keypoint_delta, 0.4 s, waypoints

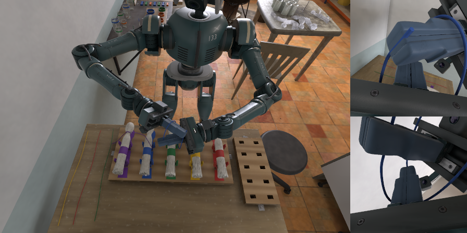R 29 443 245, 80 0 -60, 49 57 66, 0. L -31 492 238, -97 1 -26, -26 0 97, 0. Base. Camera 771, 2 83 56, 100 -2 0

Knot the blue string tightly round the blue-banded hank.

R498492497505514506502516506 L533497513
